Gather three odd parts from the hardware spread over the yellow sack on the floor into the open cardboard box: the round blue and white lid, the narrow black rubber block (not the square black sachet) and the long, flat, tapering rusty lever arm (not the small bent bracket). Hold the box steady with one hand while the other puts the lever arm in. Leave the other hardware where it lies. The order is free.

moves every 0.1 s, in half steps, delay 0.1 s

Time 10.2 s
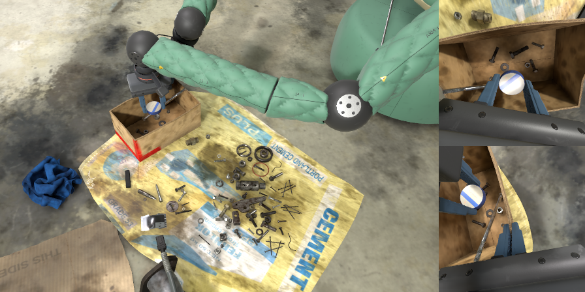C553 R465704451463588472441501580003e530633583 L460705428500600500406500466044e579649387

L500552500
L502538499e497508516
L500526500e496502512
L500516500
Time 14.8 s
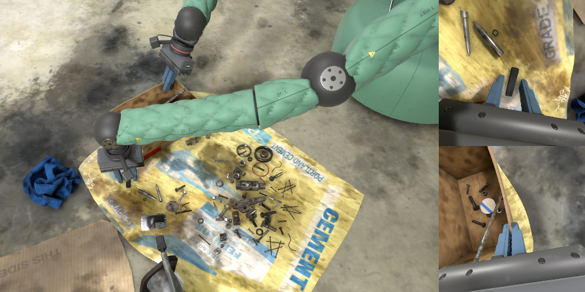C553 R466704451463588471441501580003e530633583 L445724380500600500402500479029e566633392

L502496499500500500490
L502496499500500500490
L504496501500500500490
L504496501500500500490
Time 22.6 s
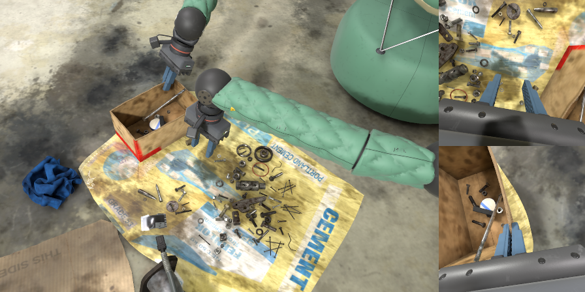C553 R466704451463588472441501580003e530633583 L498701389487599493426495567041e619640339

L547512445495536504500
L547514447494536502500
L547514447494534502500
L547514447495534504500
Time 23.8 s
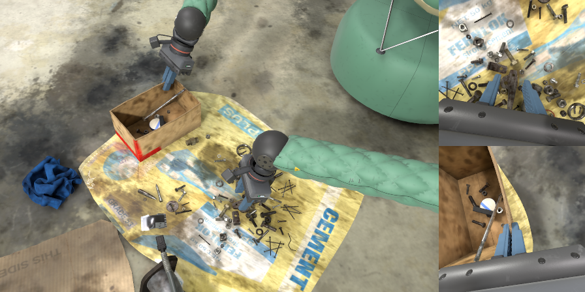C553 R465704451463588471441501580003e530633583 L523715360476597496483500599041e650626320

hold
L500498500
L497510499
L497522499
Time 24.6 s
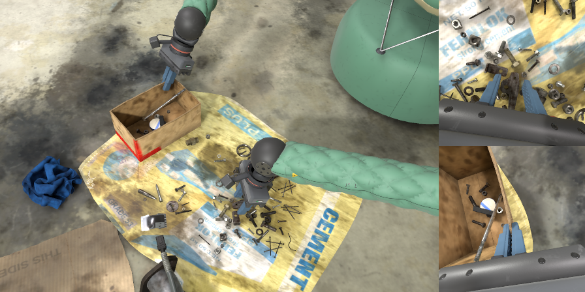C553 R465704451463588471441501580003e530633583 L523720360476597496484500599041e649628321

L502508499
hold
hold
L500496500500500500483
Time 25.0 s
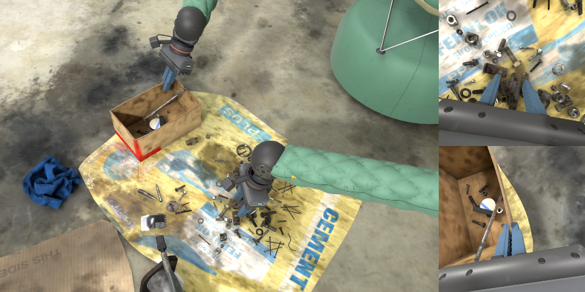C553 R465704451463588472441501580003e530633583 L523723360476597496484500599041e648629322

hold
hold
hold
hold
hold
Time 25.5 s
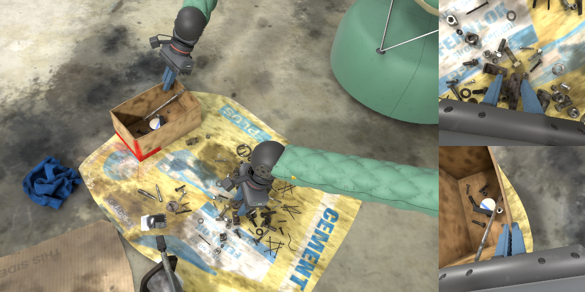C553 R465704451463588472441501580003e530633583 L523723360476597496484500599035e648629322

L500472500
L496448501
L481430513500496500500
L464428530500492500500
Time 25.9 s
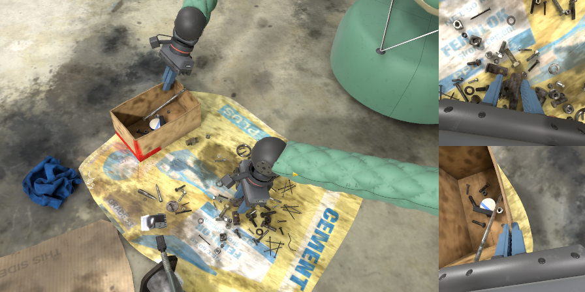C553 R465704451463588472441501580003e530633583 L522718360476597496484500599035e649627320

L441440544500488500500e437510520
L426458554499486498500
L417466559500484500500
L419468558500484500500
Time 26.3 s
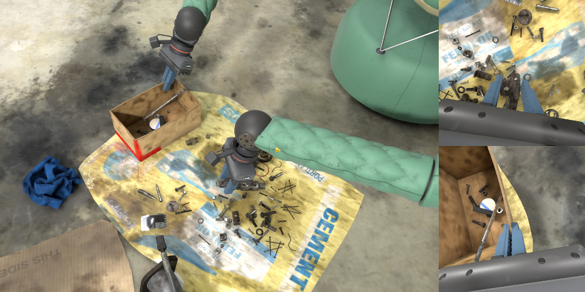C553 R465704451463588471441501580003e530633583 L511706369477597494476500597035e637629324

L419468560500484500500
L419468558498484501500
R500498500 L422470555498484501500
L419468560500484500500e413510560
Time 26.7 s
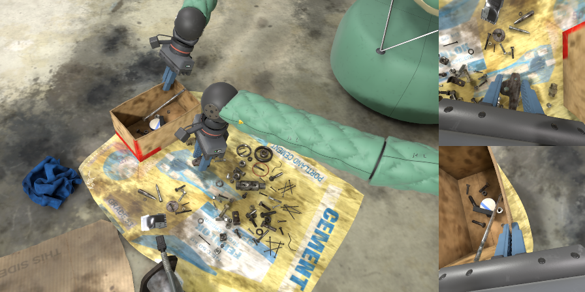C553 R465704451463588471441501580003e530633583 L493700381478597491464500593035e619634335

L419468560501484502500e414506562
L422468557499484503500e418506563
L422470557498484501500e416504570
L422468557500484500500e418498573
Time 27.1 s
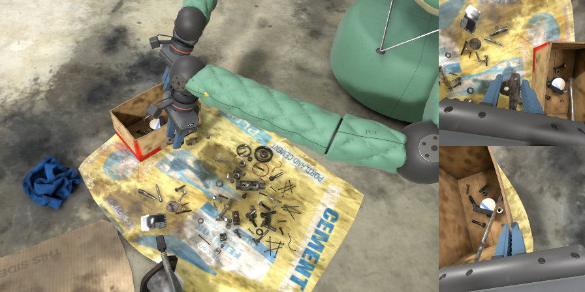C553 R466704451463588471441501580003e530633583 L475694394479597488452500588035e601635347

L422468557500484500500e419494577
L421470558498484501500e420492581
L422482557499484503500e424492584
L431494552501486502500
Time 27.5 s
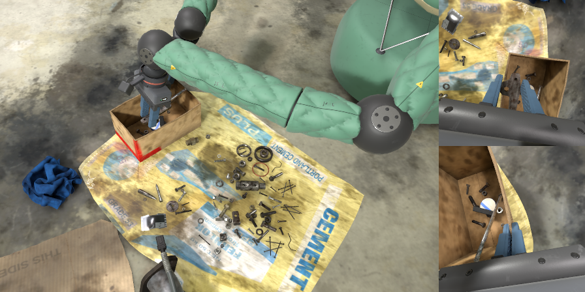C553 R465704451463588471441501580003e530633583 L458688407481597486442501581035e583633363

L455512535501490502500
L483526512
L496520501
R500498500 L501504502
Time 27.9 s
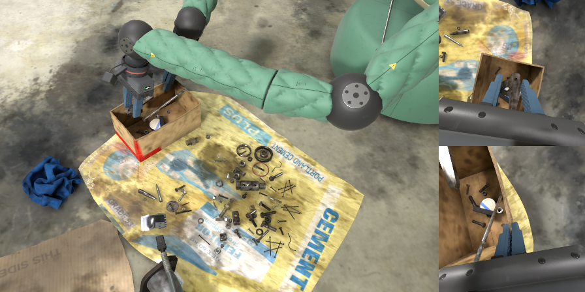C553 R466704451463588471441501580003e530633582 L448691414482597484436500577035e574633375

hold
hold
R500498500
L502496499
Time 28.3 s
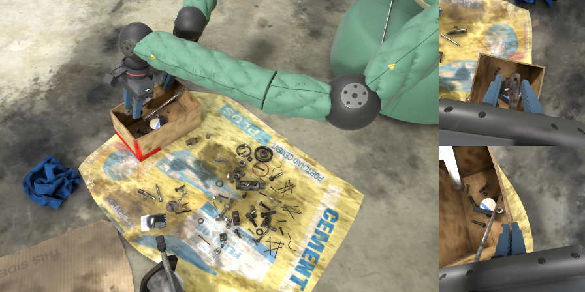C553 R465704451463588471441501580003e530633583 L448692415481597484436500577035e574633376

hold
hold
hold
L502522499
L502550499
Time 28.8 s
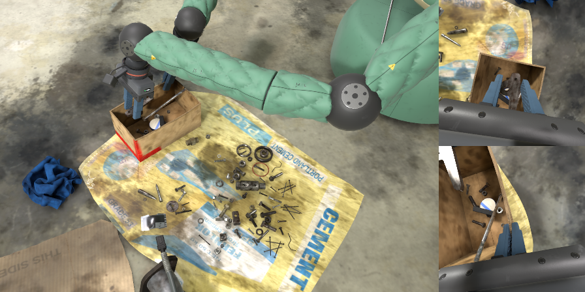C553 R465704451463588471441501580003e530633583 L448692414481597484436500577035e574633375

L502574499
L499578498e496526531
L502574499
L500560500500502500500
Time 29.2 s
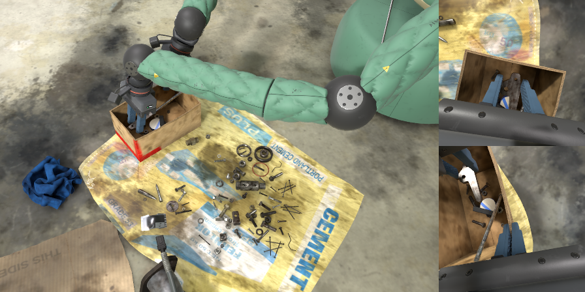C553 R465704451463588471441501580003e530633583 L448709414482597484436500577035e575638379

L501542502
L500524500
L502510499
L502500499500500500511
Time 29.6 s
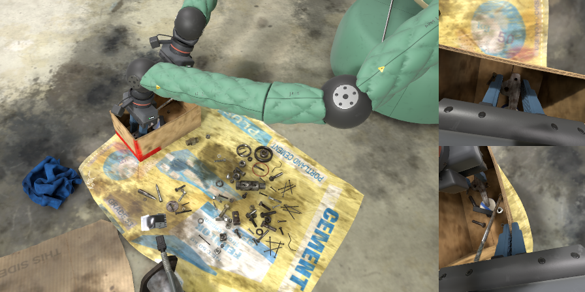C553 R465704451463588471441501580003e530633583 L448718414482597484436500577035e575641383

hold
hold
hold
hold
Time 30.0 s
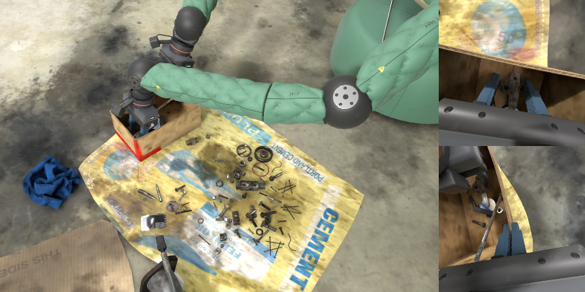C553 R465704451463588471441501580003e530633583 L448718414482597484437500577046e575641383

hold
hold
hold
L499498503
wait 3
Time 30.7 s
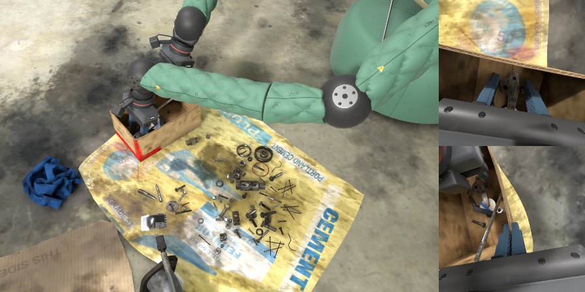C553 R465704451463588471441501580003e530633583 L448718414482597484436500577046e575641384

L500472500
R499498498501500502519 L500446500
L500420500e493478481
R500498500 L502404499e492470477
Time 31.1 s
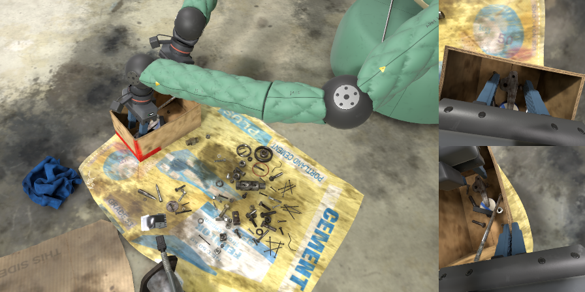C553 R465704451463588471441501580003e530633583 L447713414481597484437500577046e575640382

L499394498e492468477
R501492502 L501392491e491470480
R509476507 L499404466e495470474
R518452515 L498422441e502470470
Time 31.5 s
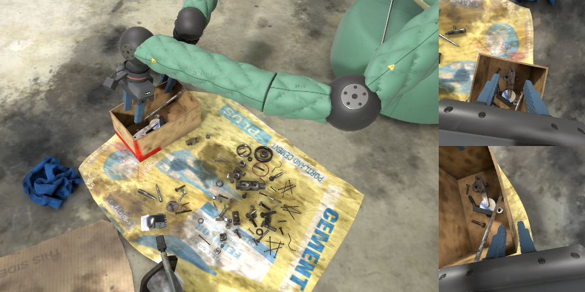C553 R466704451462588472441500580022e530633583 L448691413481597484436500577046e575633375

R523428530 L497436420e507472466
R524412545e495464553 L497452418e508476470
R517414562e499460564 L499468430
R509428567 L499476456
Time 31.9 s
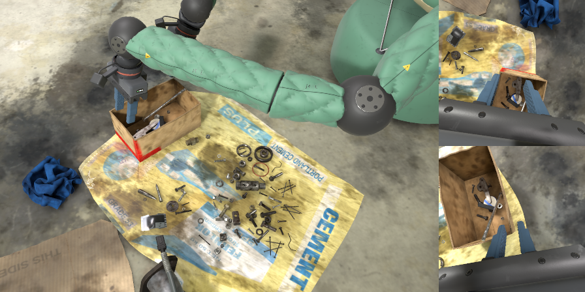C553 R470690457462588472441500581022e529627592 L447678398482597484437500577046e576626366

R502442561 L500486477
R501462540
R499480522
L500496500
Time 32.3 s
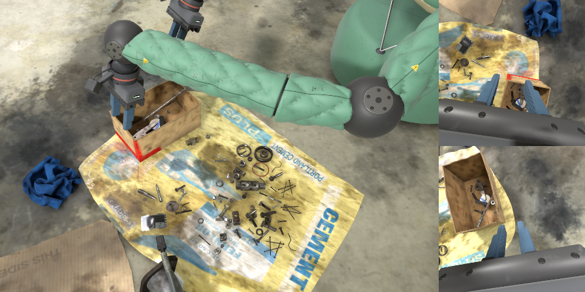C553 R471678469462588472440500580022e530621605 L447675392482597485436500577046e577624363

R501496502
L502496499
hold
hold
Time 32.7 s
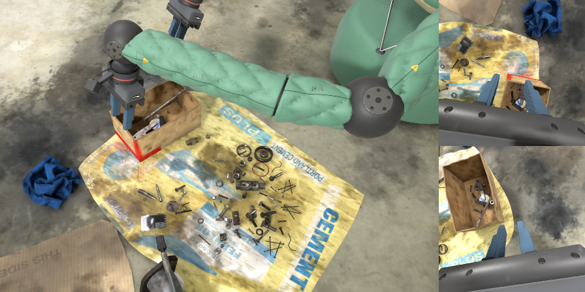C553 R471677470462588472441500580022e530620605 L447675392482597484437500577046e577624363

L500498500
hold
hold
hold
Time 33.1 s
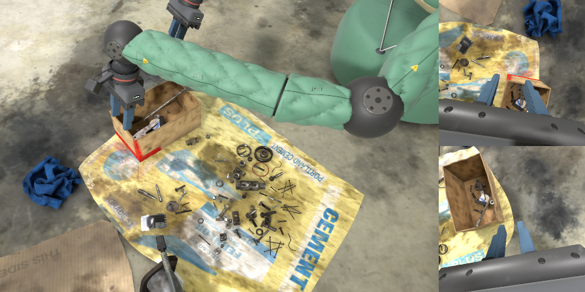C553 R471677470462588472441500580022e530620605 L447675392482597484436500577046e577624363

hold
hold
hold
hold
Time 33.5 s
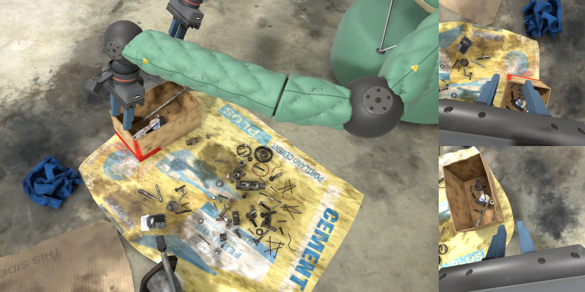C553 R471677470462588472441500580022e530620605 L447675392482597484436500577046e577624363

done
